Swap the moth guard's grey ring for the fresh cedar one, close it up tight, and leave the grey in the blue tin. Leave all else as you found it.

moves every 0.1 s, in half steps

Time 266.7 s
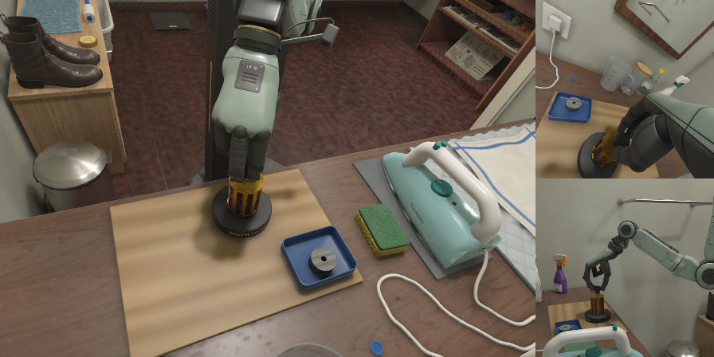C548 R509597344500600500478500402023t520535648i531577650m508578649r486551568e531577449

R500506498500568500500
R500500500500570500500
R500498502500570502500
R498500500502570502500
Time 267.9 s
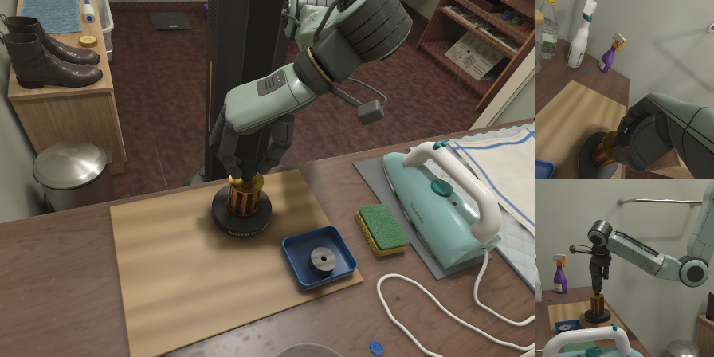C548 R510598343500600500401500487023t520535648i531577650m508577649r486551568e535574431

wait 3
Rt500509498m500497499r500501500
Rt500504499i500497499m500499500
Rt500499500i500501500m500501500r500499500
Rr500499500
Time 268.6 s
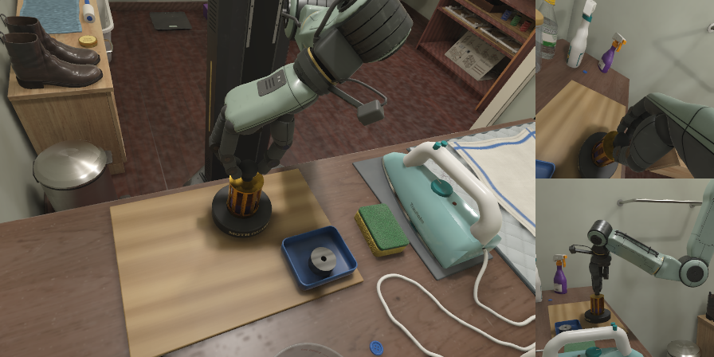C548 R510598343500600500401500488025t520534649i531578650m508578650r486552568e535574431

Rt500499500m500501500
R500500500i500501500m500501500
Rt500498500i500502500m500502500
Rt500494500i500507500m500506500r500500502
Rt499492500i500508499m500507500r500499506
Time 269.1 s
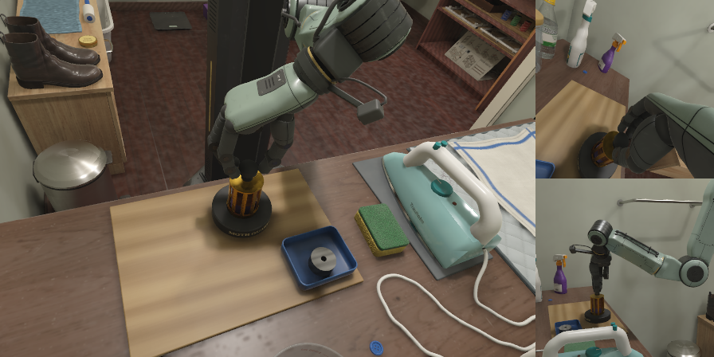C548 R510598343500600500401500487032t520531649i531581650m508581649r486551568e535574431

Rt499495500r501499506
Ri500502500r501499507
Rr500499506
Rm500501500r500499505
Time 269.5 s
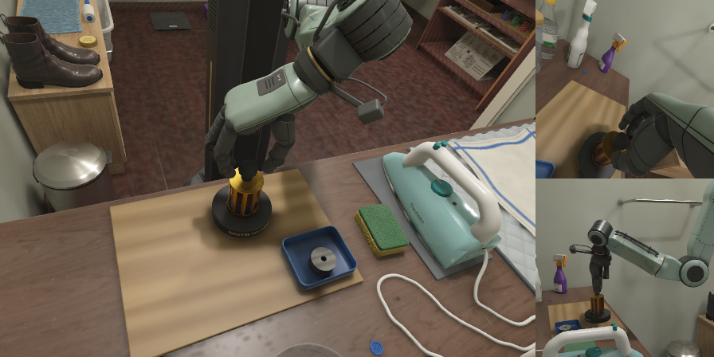C548 R510598343500600500401500487042t519526649i531587650m508586649r487549577e535574431

R485500513500498500500t500496500i500504500m500504500
R469500533
R465500523
R474500493
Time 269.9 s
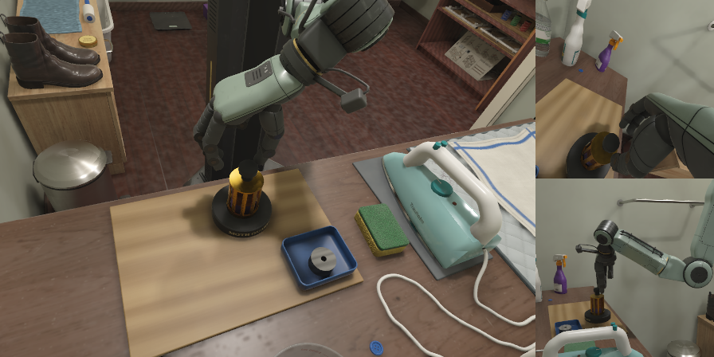C548 R505598348500600500401500486049t519522649i531591650m508590649r487548579e533575435

R491500474
R507502472500500500500
R509502472t506503500
R501500472498498500500t508505501
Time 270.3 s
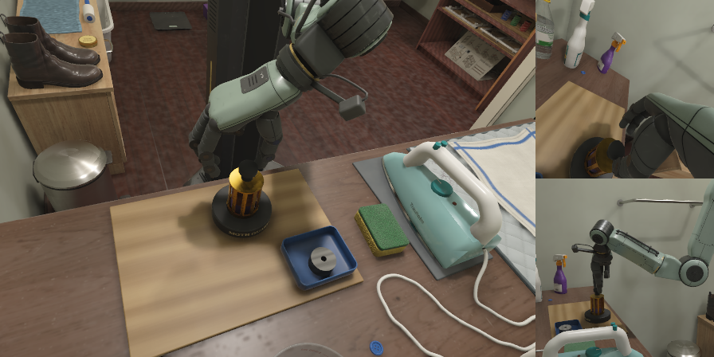C548 R505598343500600500401500486056t514516648i531591650m508590649r487548579e533574431

R489500474t509508500
R479502479t507511500
R475502487500500502500t504514499
R472502499t500515499
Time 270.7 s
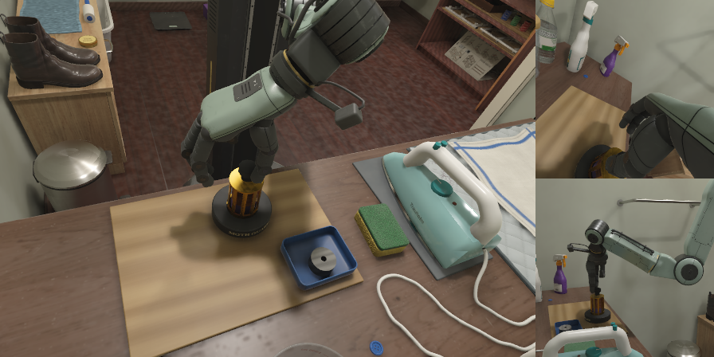C548 R502598338500600500401500485054t526517649i531591650m508590649r487548579e533573427

R474502511t496513499
R479502521500498500500t493508499
R489502526t491503499
R501500528t491498500
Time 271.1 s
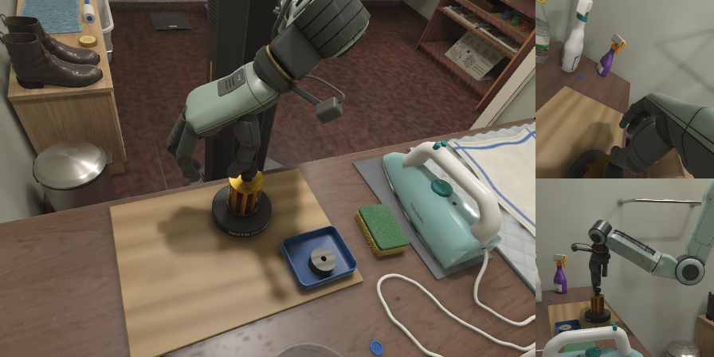C548 R497598341500600499401500484039t524532647i531591650m508590649r487548579e531573430

R511502524502498500500t493493501
R519504519502496500500t494490501
R526504511t497487502
R530504503t499485502
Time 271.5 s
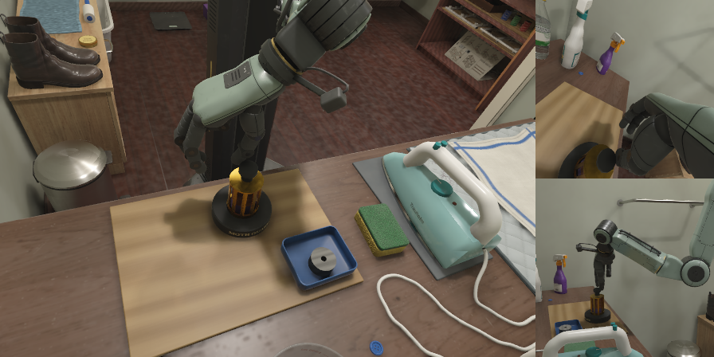C548 R500598345500600500401500483040t514531647i531591650m508590649r487548579e532574434

R528502491t503485502
R523502481500498500500t506488501
R515502475t508493501
R505502472t509499500
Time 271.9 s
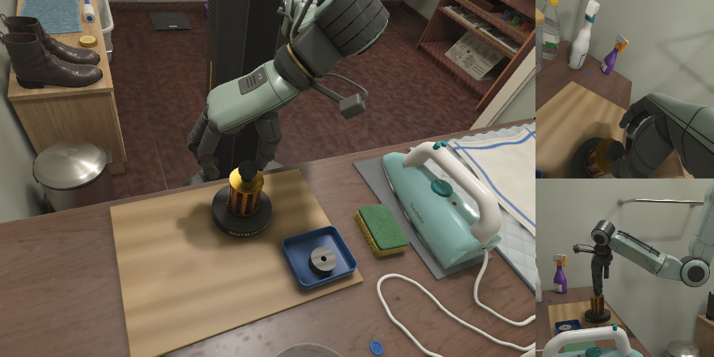C548 R504598343500600500402500481058t515513649i531591650m508590649r487548579e533574432

R493500476500500500500t507503500
R485500481t505506500
R478500489498498500500t503509500
R474500495t501512500
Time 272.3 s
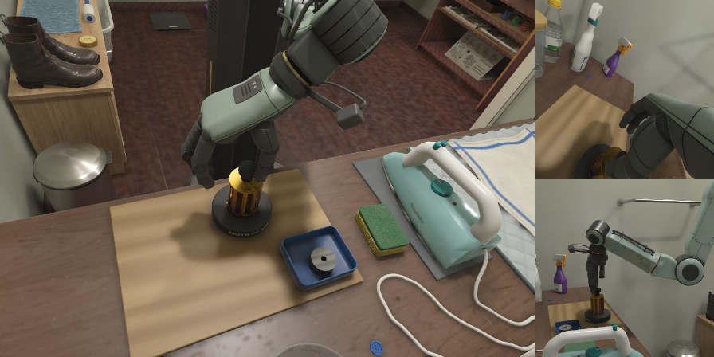C548 R502598338501600500402501481061t524511649i531591650m508590649r487548579e533573428

R474500507500498502500t498514499
R477502517t494513499
R485502525t491510499
R495502532t489505500
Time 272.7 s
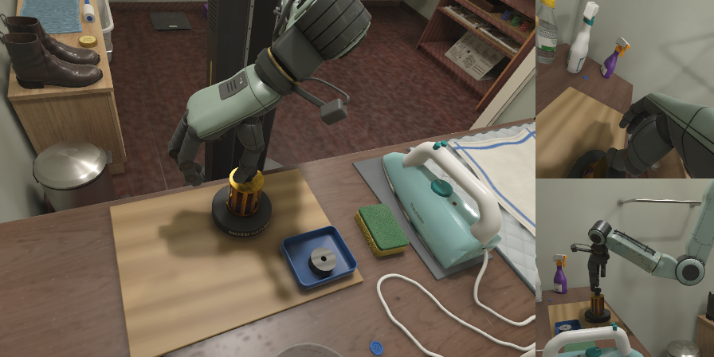C548 R498598340500600499402500481043t529529648i531591650m508590649r487548579e532573430

R507502530502496500500t487498500
R517504525t489493501
R525504515t492489501
R528504505500498500500t496486501
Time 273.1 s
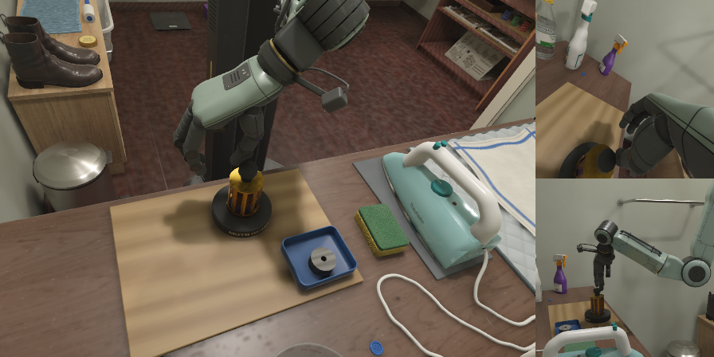C548 R500598345500600500402500479039t514532647i531591650m508590649r487548579e532575435

R528502493500498500500t500486501
R525502485500498500500t504488501
R517500477500498500500t508492501
R507500472t510497501
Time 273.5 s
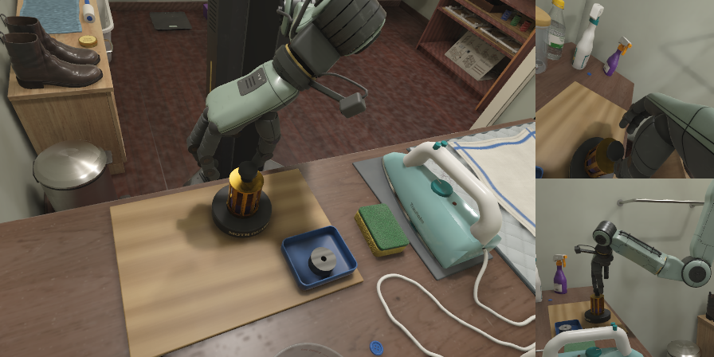C548 R504599343500600500403500477056t511515648i531591650m508590649r487548579e533574433

R495500474t510501501
R485500477500498500500t508505501
R479502487t506509501
R474502495t503512500
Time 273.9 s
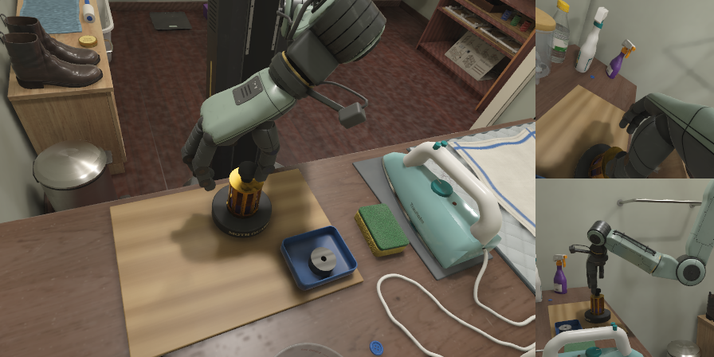C548 R502599338500600500403500476061t524510649i531591650m508590649r487548579e533573429

R474500505t499514500
R475502515500498502500t495514499
R483502523t492511499
R493502532t490506499
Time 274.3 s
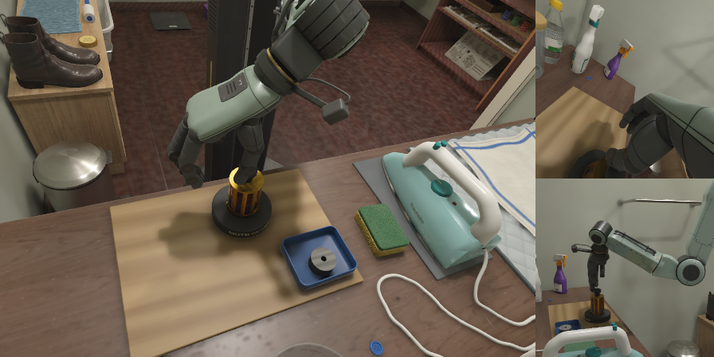C548 R498599339500600500403500476043t529528648i531591650m508590649r487548579e531574431

R505502532500496500500t488499500
R517504527t488493500
R525504515t491489501
R528504505t495486501
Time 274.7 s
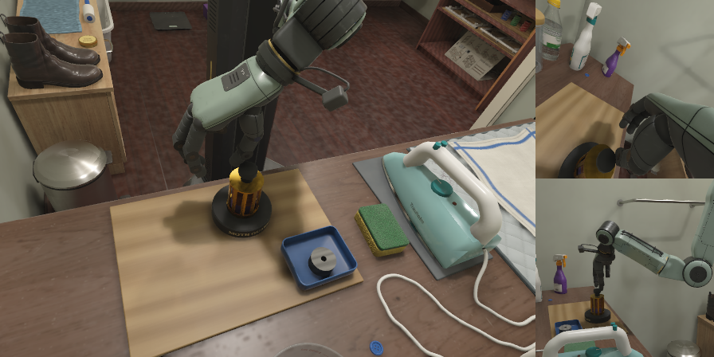C548 R499599345500600499403500475039t514532647i531591650m508590649r487548579e532575436

R528502495502498500500t500486502
R525502487t504488502
R517500477500498500500t508492501
R509500472t510496501
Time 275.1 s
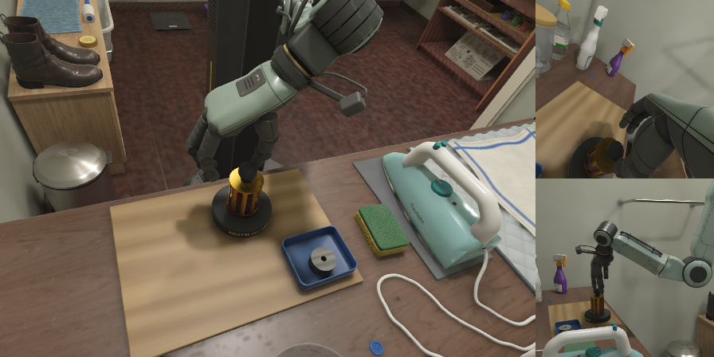C548 R504599343500600500404500473056t511515648i531591650m508590649r487548579e533574434

R497500474t510501501
R489502476500498500500t508506501
R493500476t506509500
R503500474t503512500
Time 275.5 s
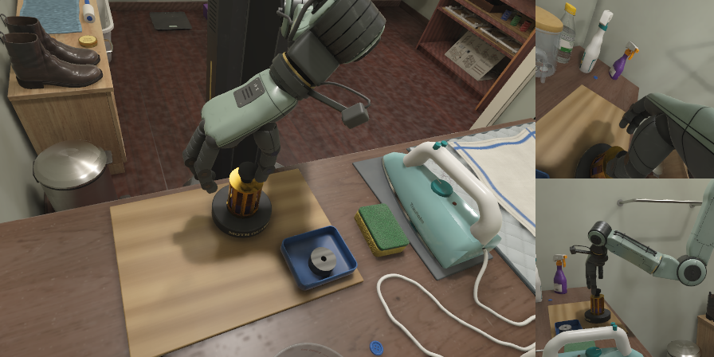C548 R504599337500600501404500472058t522513649i531591650m508590649r487548579e533573429

R521500487t501511499
R538500510t498504500
R531500535t497500500
R514500549t497499500
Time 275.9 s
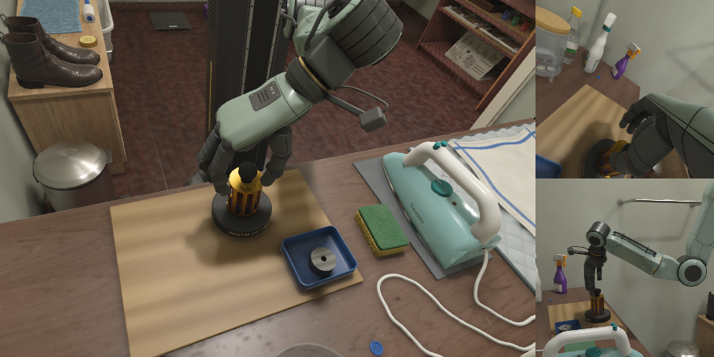C548 R509599339500600500404500472049t522522649i531591650m508590649r487548579e534574431

R502500538
hold
hold
hold
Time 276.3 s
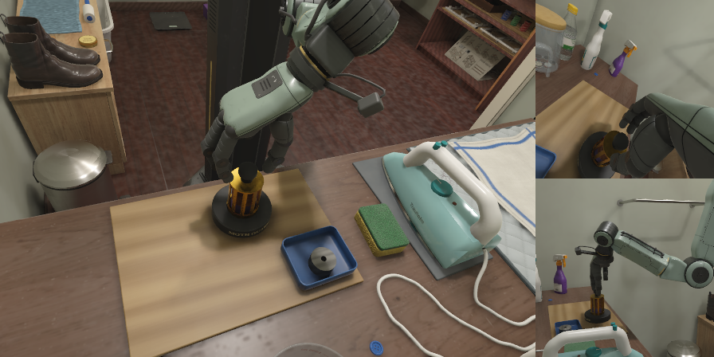C548 R509599343500600500404500472050t520522649i531591650m508590649r487548579e534575435

hold
hold
R500500502500466500500t499503500i500497500m500498501
R500500500500432500500t499505500i500494500m500496501
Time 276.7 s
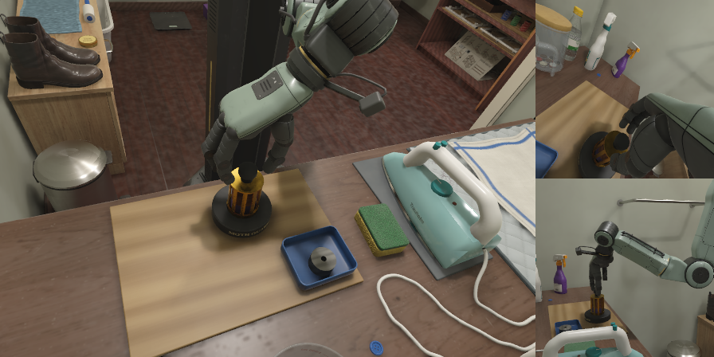C548 R510599343500600501407500462049t520522649i531590650m508590650r487548579e534575438

R498500502498424500500t500505500m500495500
R500498502498426500500t500505500i500495500m500495500
R500500502498428500500t500504499m500497499
R500500500498430500500t500501500m500498500
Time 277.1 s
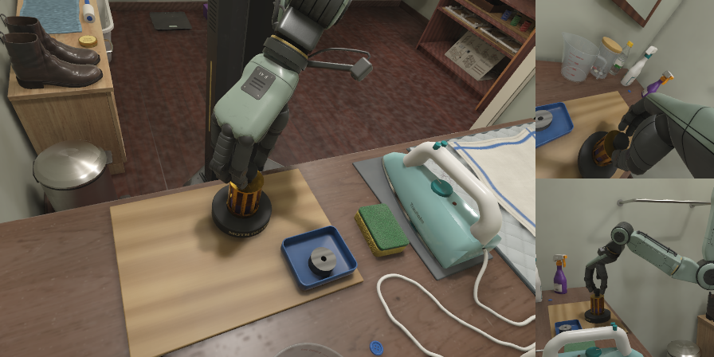C548 R510599343500600501442500418036t520529649i531583650m508584650r487548579e532577448

R500500498498432498500t500501500
R500500500500432498500
R498500502500434500500
R498500500498434500500
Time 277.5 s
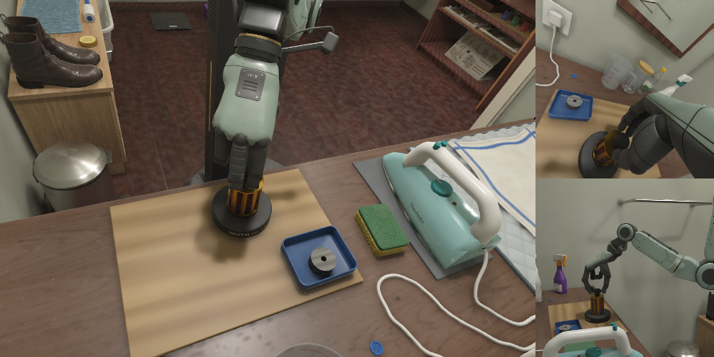C548 R510599343500600500491500400035t520529649i531583650m508583650r487548579e530577449

R500498500498440498500
R500498500500466498500
R498500500500490500500
hold
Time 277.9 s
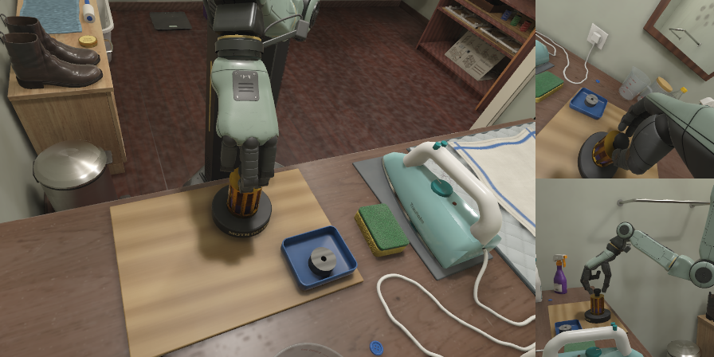C548 R509599343500600500519500402034t520530649i531583650m508583650r487548579e528577446

Rt500502500i500497500m500497500
Rt500505500i500494500m500495500
Rm500495500
Rt500504500i500494500m500494500
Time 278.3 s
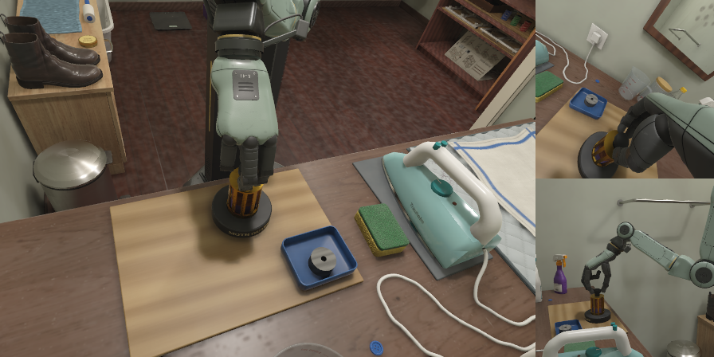C548 R509599343500600499519499402027t520533649i531578650m508579650r487548579e528577446

Rt500499500i500497500m500495500
Rt500501500m500499500
Rt500507498i499496498m500498498r500500499
Rt501513497i499494498m499496498r500500496
R500500500500506500500t501512497
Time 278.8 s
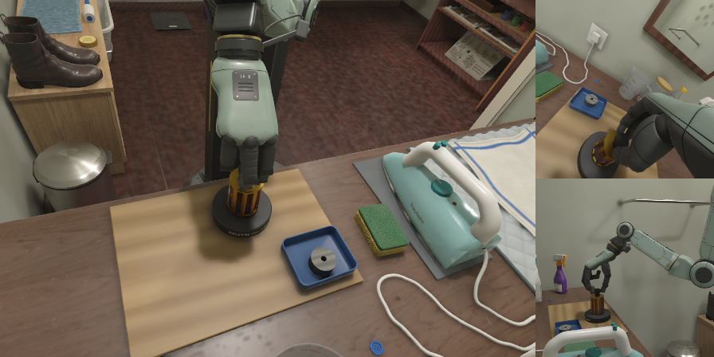C548 R509599343500600500519500402024t520534649i531576650m508577650r487549578e528577446

R500500500500530500500m500495498r500500496
R502500500500554500500r500500497
R502500500500566500500t501512497i498493498m500495498r500500497
R502500500500566500500t502514497i498492498m500494498r500501497
